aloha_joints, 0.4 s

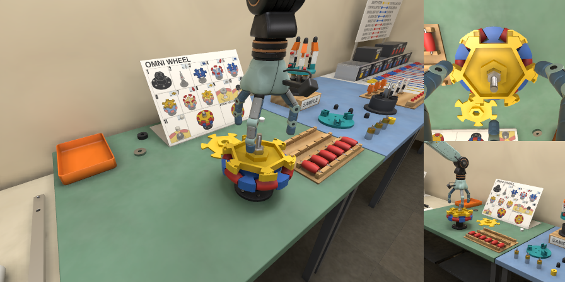R joints 23 14 101 5 56 -76, 422 -179 166, 1 0 -100, 65 76 1, 121, tips 0 -70 147, 59 34 146, -59 33 147. Torso joints 211. Base. Camera 214 167 376, 62 -60 -51, -71 -71 -2
[0.404, 0.251, 1.757, 0.092, 0.969, -1.318, 0.85, 0.000, -0.070, 0.147, 0.059, 0.034, 0.146, -0.059, 0.033, 0.147, 0.211, 0.000, 0.000, 0.000]

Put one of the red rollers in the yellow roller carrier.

[0.405, 0.238, 1.739, 0.090, 1.004, -1.317, 0.86, 0.000, -0.069, 0.147, 0.060, 0.034, 0.146, -0.060, 0.034, 0.146, 0.211, 0.000, 0.000, 0.000]
